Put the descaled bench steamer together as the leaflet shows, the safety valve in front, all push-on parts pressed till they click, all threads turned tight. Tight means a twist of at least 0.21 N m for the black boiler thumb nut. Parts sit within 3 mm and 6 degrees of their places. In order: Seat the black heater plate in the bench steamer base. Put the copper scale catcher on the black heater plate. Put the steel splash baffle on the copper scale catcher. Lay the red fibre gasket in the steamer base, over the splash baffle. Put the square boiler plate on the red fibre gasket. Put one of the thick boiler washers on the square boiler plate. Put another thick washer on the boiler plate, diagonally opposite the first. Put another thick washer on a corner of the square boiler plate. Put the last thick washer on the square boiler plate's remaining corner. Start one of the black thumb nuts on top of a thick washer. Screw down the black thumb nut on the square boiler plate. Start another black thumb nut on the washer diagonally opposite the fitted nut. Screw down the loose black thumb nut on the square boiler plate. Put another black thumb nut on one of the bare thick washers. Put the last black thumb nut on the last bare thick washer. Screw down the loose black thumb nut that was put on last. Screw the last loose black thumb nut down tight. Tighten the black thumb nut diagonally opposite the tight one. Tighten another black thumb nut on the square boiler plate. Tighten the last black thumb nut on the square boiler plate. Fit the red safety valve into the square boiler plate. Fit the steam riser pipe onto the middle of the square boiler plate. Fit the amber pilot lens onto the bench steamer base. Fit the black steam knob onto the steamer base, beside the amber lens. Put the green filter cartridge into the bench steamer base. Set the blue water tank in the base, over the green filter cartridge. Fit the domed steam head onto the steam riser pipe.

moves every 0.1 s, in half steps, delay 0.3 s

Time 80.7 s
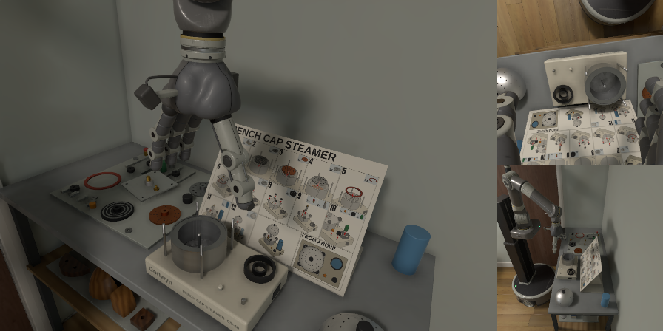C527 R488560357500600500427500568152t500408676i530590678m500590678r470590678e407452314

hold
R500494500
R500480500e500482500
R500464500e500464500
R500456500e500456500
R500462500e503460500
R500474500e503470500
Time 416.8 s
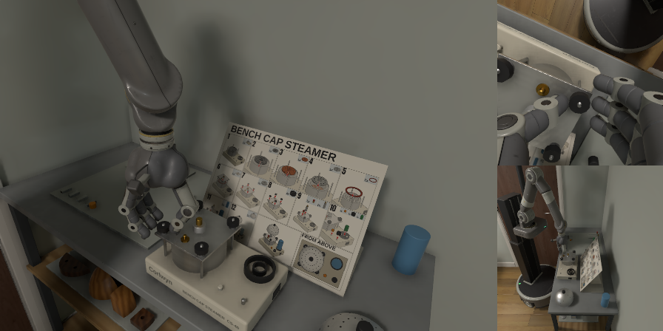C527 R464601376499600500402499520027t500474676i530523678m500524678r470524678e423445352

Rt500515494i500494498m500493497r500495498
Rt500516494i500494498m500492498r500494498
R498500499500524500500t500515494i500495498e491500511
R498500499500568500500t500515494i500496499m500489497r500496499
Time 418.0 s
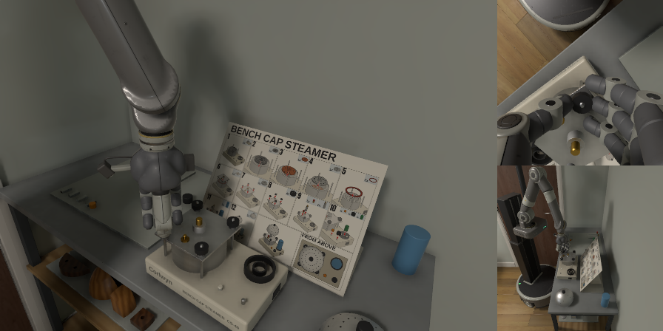C527 R465601376500600500492500600022t500478675i530516676m500524678r470517676e417446362

R499502502500608500500t500505498i500501500
R499500502500608500500
R499502502500608500500
R499502502499608502500e475518544
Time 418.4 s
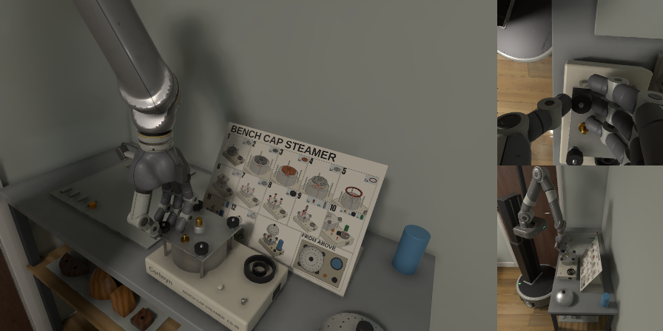C527 R464601376500600500568499573022t500478675i530518677m500523678r470519677e413448369

R500502503502608501500
R500502503500608500500e472524547
R500502500500608500500
R502502501500608500500e470530553
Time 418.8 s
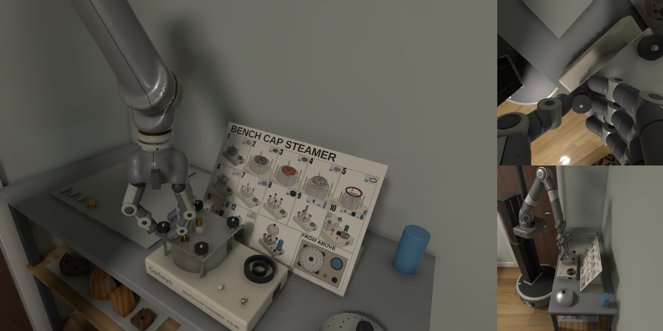C527 R464601376500600501600500499022t500478675i530518677m500523679r470519677e408451377

R500502500500608500500
R502502501499608502500i500499500m500493498r500499500
R500502500500608503500
R501502498500608500500t500505499e468548555
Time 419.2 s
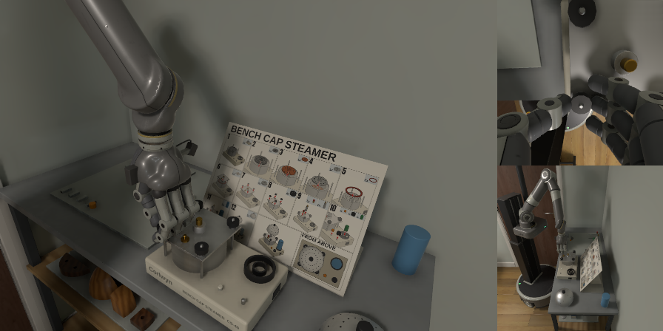C527 R464601376500600500566500425022t500478675i530518677m500523679r470519677e401457389

R501502498500608500500
R500502500500608500500
R501502498500582500500t500504499m500494498
R501502498500538500500t500503499i500501500m500494498r500501500
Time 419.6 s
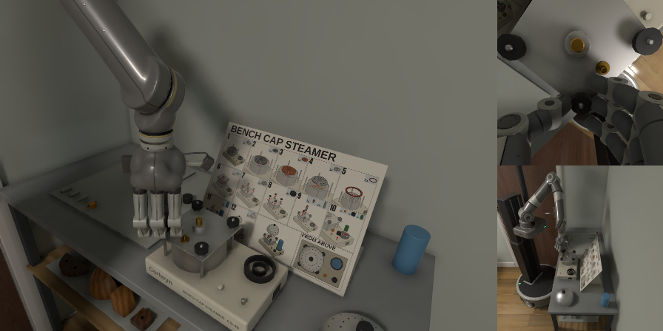C527 R465601377500600500490500401022t500478675i530517677m500523679r470519677e394467401

R500502500500510500500t500502500i500501501
Ri500502501m500495499r500502501
hold
Rt500501499i500500499m500498499r500501500
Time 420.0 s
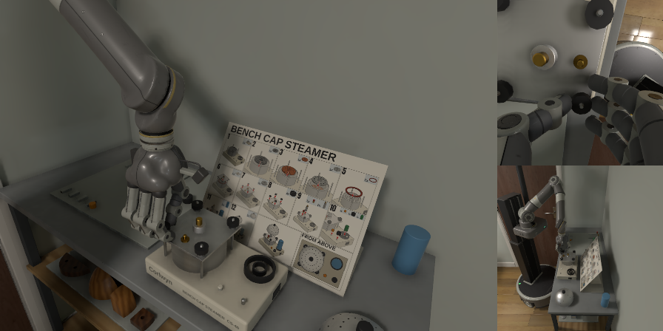C527 R465601377500600500454500411022t500478676i530518677m500523678r470519677e391472405

Rt500500499m500499500r500499500
Rt500499500i500501500m500501500r500501500
Rt500497500i500503500m500503500r500502499
Rt500496500i500504500m500504499r500504499
Rt500494500i500507500m500505499r500506500
Rt500495500i500506501m500502500
Ri500505501r500504501
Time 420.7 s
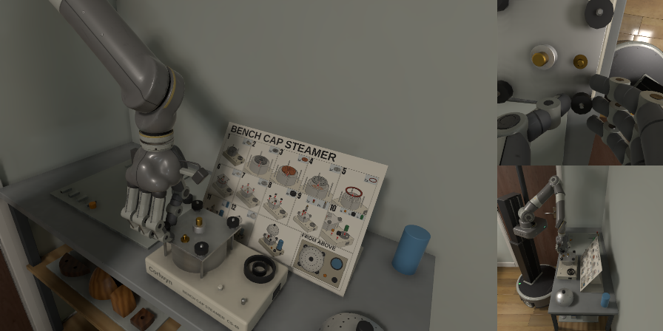C527 R465601377500600500454500411028t500475676i530521677m500526678r470522677e391473405

Rt500498500
hold
R500494500
R500484500
R498472499
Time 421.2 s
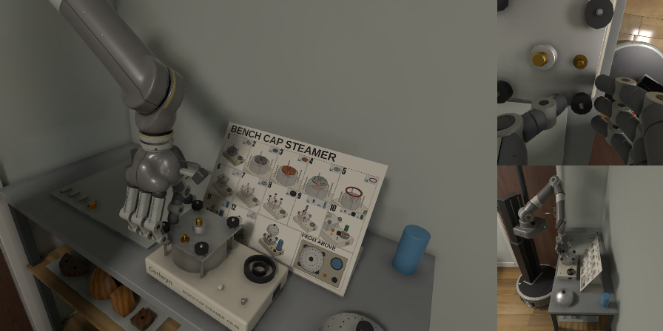C527 R465601377500600500454500411035t500470676i530527678m500528678r470527678e391473405

R498464499
R501464498
R502472501
R500482500
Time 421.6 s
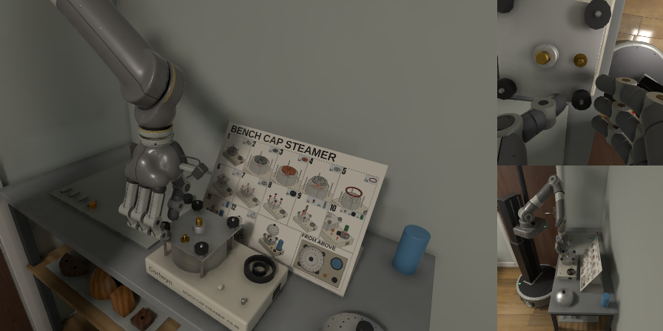C527 R465597377500600500454500411035t500470676i530527678m500528678r470527678e388469403

hold
hold
hold
hold
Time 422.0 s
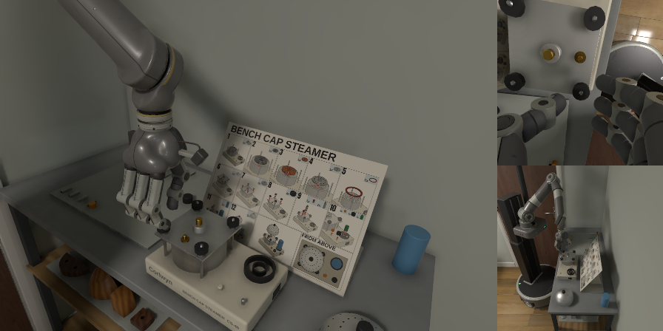C527 R465591376500600500454500411035t500470676i530527678m500528678r470527678e386467401

Rt500497501i500506502m500503501r500506502
Rt500482506i500523505m500518505r500523505
Rt500459506i500554501m500540505r500554501
Rt500447500i500579484m500548500r500579484
Rt500458496i500569475m500543495r500569475
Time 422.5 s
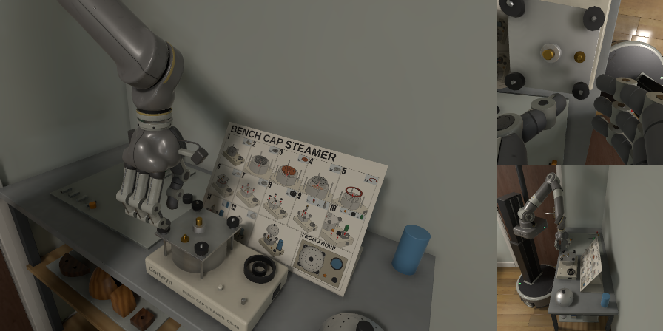C527 R465592376500600500454500411039t500468676i530531679m500530679r470531679e386467401

Ri500541478m500525494r500541478
Rt500484495i500517488r500517488
Rt500491497r500507495
Rt500496498i500503498
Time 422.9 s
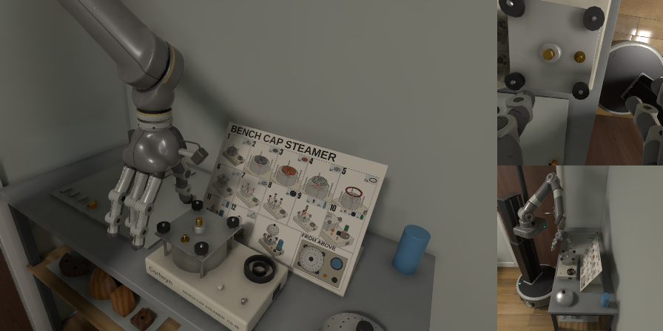C527 R465592376500600500454500411143t500417679i530613665m500584681r470613665e386467401

Rt500508499m500492500r500501499
R500500500500498500500t500512500m500488500
R500500500500494500500t500510499m500489500
R500500500500494500500t500509499m500489499
